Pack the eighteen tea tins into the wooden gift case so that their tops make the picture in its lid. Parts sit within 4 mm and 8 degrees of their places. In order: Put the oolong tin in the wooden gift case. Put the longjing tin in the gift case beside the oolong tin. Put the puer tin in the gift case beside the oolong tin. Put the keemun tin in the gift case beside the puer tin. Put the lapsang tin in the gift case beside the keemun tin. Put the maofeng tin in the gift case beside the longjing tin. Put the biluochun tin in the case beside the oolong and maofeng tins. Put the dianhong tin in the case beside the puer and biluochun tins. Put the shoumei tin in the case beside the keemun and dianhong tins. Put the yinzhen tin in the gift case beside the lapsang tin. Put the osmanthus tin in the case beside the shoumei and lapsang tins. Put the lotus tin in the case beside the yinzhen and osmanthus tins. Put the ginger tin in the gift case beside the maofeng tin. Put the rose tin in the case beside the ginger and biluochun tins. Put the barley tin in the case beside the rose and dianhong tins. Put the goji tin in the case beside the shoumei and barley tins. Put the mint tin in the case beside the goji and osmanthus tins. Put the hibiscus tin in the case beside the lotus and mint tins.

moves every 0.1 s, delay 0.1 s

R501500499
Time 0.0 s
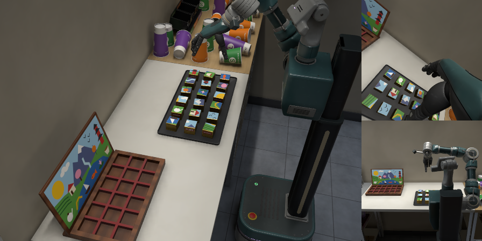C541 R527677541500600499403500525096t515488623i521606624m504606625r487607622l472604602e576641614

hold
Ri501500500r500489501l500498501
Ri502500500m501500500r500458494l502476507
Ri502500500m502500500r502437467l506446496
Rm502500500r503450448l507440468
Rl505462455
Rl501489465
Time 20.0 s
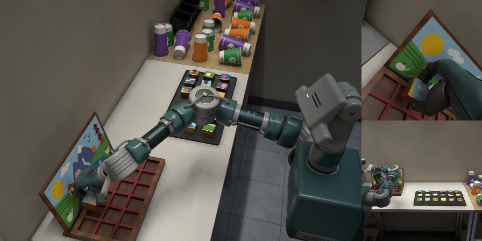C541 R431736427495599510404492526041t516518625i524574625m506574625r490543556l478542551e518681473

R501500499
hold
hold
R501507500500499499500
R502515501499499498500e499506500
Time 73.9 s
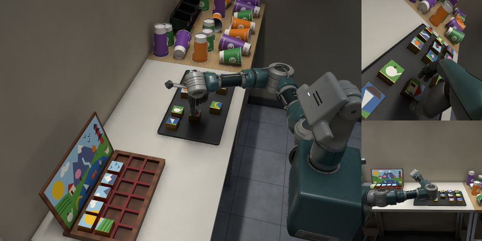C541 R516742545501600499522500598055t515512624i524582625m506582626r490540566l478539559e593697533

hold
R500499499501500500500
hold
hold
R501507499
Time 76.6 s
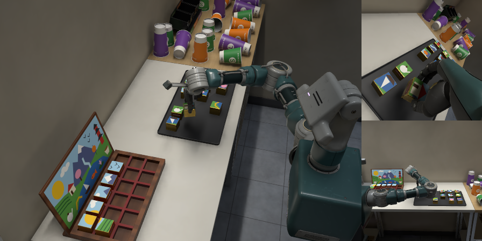C541 R508730531502600502486499599041t515518624i523575626m506575625r490540561l479540555e588694532

R464499434502453500500
R464499434502452500500r500501498l500501498e479500496
R464499434501452501500
R464499434501452501500
R464499434501453502500t501511499r500501499l500501499
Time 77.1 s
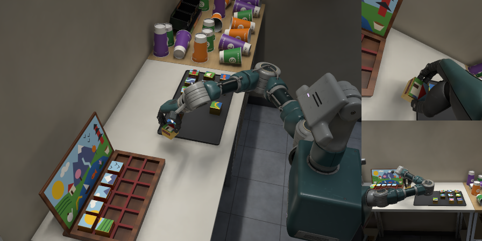C541 R490730499500600506418497557041t515518624i524575625m506575625r490541557l478541552e577695530

R464500434501453502500
R464501434500453502500
R463502435500453502500e462505482
R463504435500453502500e457505476
R463505435500453502500e454508470
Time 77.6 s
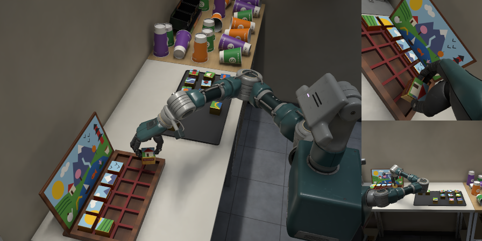C541 R472731467495600504402496479041t515518624i524575625m506575625r490542556l478542551e559698523

R463506435500453502500e450510462
R465507439500455502500
R468507443499459502500
R474506452499466502500
R479505462500473502500
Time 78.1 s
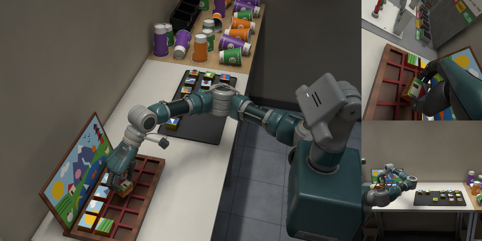C541 R454734436492600499447495416041t515518624i524575625m506575625r490542556l478542551e534701503

R487504475500481502500
R493503484500488501500
R497501493
hold
hold
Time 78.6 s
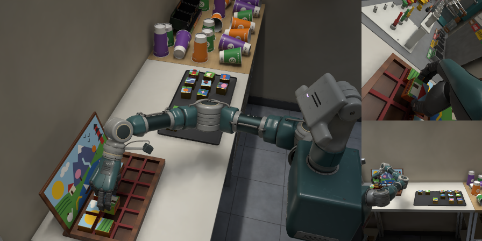C541 R447735424492600495475493403041t515518624i524575625m506575625r490542556l478542551e524703488

R501500499
hold
R501504498
R501512498501500500500
R502518498502500500500
R502518499
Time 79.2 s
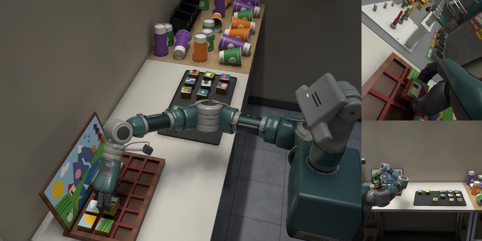C541 R447737424492600495475493403041t515518624i524575625m506575625r490542556l478542551e524704488

R503513500
R504509501
R504506501e502501503
R502504501
R500504500500500498500
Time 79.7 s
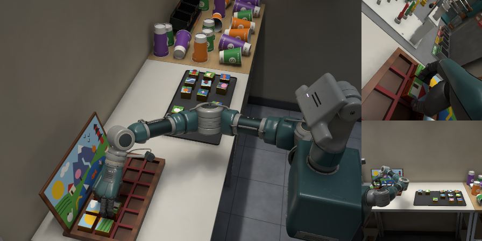C541 R448744424492600497475495403041t515518624i524575625m506575625r490542556l478542551e526707489

R498505499499500495500
R498505499499500495500
R499503499499500497500
hold
R501499499
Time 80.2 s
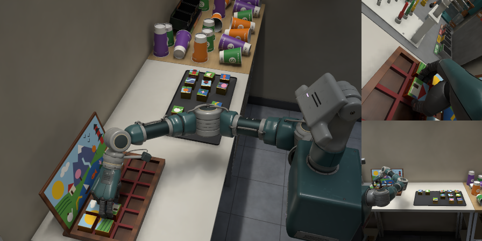C541 R447746425497600495474495403041t515518624i524575625m506575625r490542556l478542551e524707486

hold
hold
hold
R500501499500500499500t501506500i500497500m500497500
R500502499500500498500t499500500i500500501m500499500
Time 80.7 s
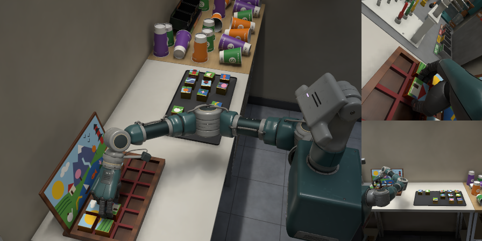C541 R447746425497600495474494403042t515518624i524575625m506575625r490542556l478542551e524707486

R500502500500500498500t500499500i500501500m500501500
R501499501t500499500i500502500m500502500
R502492501t500498500m500502500
R503484502500501500500t500497500i500502500m500502500
R507476509500505500500
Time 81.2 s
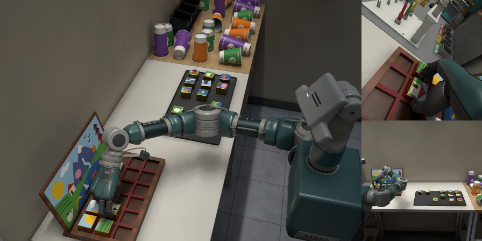C541 R447745425499600495474495404047t515516625i524577626m506578626r490542556l478542551e524707485

R513474519500511500500r500499502l500499501
R522481535500519500500l500499502e528492546
R530490548500526500500r500499506l501498505
R537497558500532499500r500499504l500499503
R540499562500535499500l501498505
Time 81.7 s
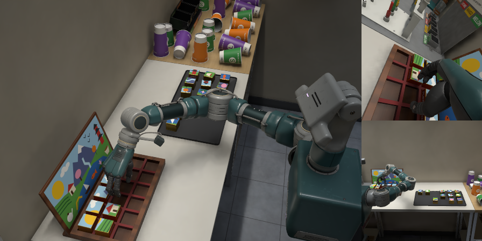C541 R456737441498600496447495415050t515514625i524579626m506579626r490541561l478540555e534703503

R541499563500536499500r500500502
R541499563500536499500e565491541
R541500564500537499500r500500502l500500502e566489534
R540500565500537499500r500500502
R540500565500537499500
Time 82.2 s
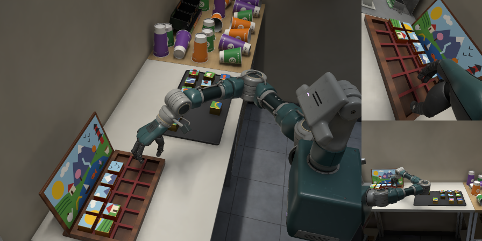C541 R477737474496600498407496464050t515514625i524579626m506579626r490540564l479539559e567700526

R540499565500536498500r500500502
R541500564500536498500
R540500564500537499500
R540500565500537499500
R540500565500537498500
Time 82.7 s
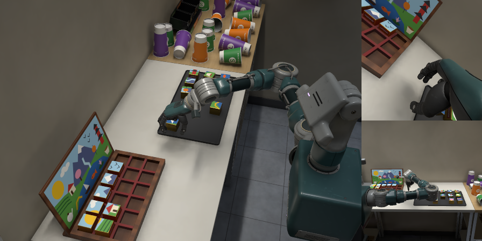C541 R497737507497600501404497527050t515514625i524579626m506579626r490540566l478539560e596696533

R540501565500536498500
R540502565500536499500
R541503565500537499500
R541503566500537499500
R540505565500537499500
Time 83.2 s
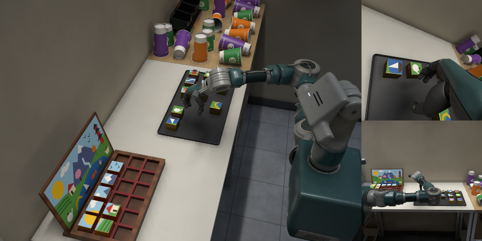C541 R517738540499600501439498579050t515514625i524579626m506579626r490540566l479539560e614692531

R540505565499537499500
R540505565499537499500
R540505565499536499500
R538505561500534499500
R535505556500532500500
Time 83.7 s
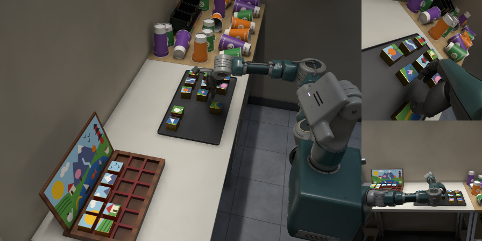C541 R539741577501600500503500600050t515514625i524579626m506579626r490540566l479539560e619691530

R529504547500527500500
R523504537500521500500
R516503524500514499500
R510501514500509499500
R504500505
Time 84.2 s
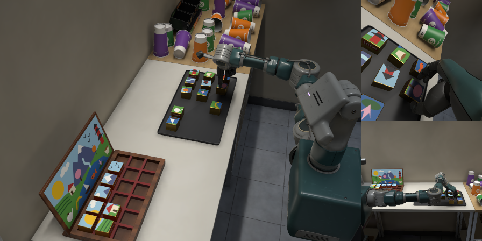C541 R549742593502600499536500593050t515514625i524579626m506579626r490540566l479539560e615693531

hold
hold
hold
R501506499t500498500i500503500m500503500
R502513499
R502516499
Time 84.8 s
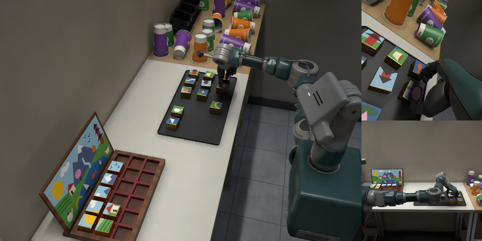C541 R550743594502600499537500593051t515514625i524579626m506580626r490540566l479539560e614693532

R501512499
R501506499
hold
R501499498
hold
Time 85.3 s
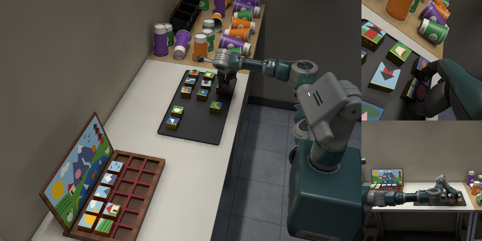C541 R550749595502600499537500593054t515512625i524582626m506582626r490540566l479539560e614693532

hold
hold
hold
R500498499
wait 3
R501500498t500505500i500495500m500495500
R501501498
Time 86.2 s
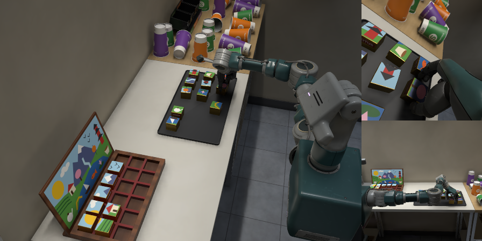C541 R550748594502600499537500593052t515513625i524581626m506581626r490540566l479539560e614693532

R501501499t500505500i500495500m500494500
Rt500504500i500494500m500494500
Rt500504500i500494500m500494500
R500498498t500501500i499499500m500499500
R501490498t500506499i499498499m500498499r500500499l500500499
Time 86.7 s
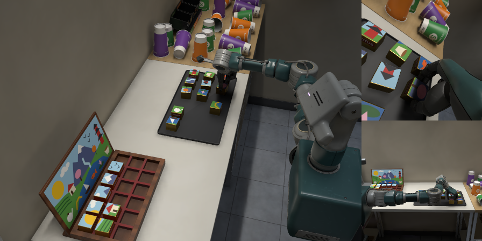C541 R550749595502600499537500593043t515516625i524574626m506574626r490540566l479539560e614693532

R500480497t501511498i499497499m500496498r500500497l501500497
R497467493501497501500t501513498i500495499m500495498
R492460484501492500500r500500497l501501497
R483461470501483500500t500512498i500493499m500493498r500500497l501500497
R474469457500475499500i499493499l500500498
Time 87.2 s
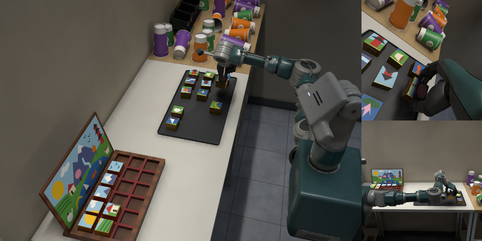C541 R546734589502600500527499596041t515518624i524575625m507574625r491540562l479540556e616692531

R465482444501467499500r499500497l500500498
R460492436501462499500
R457499430501459500500t501512498r500501497l500501498
R457499430501459500500
R457500430501459500500
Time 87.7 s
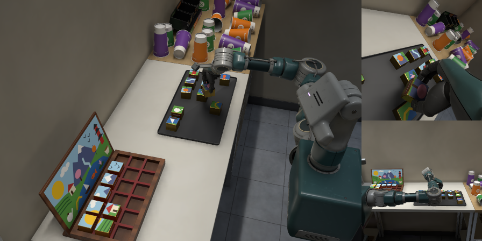C541 R529730562502600503470498595041t515518624i524574625m507574625r490541558l479540553e618690531

R456500430501459500500r500501498l500501498
R456500430501459500500
R457499430501459501500
R457499430501459501500m499494499r499501499e470509504
R457499430501459501500e463508503
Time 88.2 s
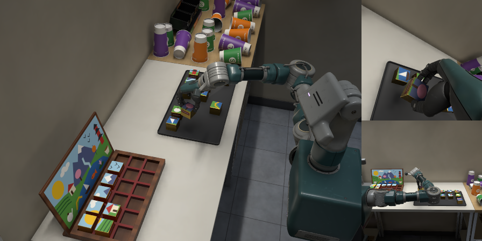C541 R507730528500600506415497553041t515518624i524574625m507574625r490542556l478541551e610694532

R457500430500459501500
R457501430500459501500
R457502431500459501500
R457503430501460502500
R457503431501460502500e441512485
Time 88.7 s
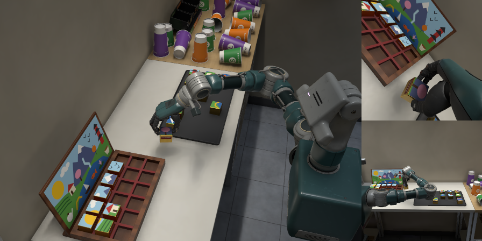C541 R486731494496600504401496484041t515518624i524574625m506574625r490542556l478541551e587699532

R458504431500460502500e439512479
R458504432500459502500e435511471
R458505432500460502500e434512463
R460505435500462502500e436508457
R464505439500465502500
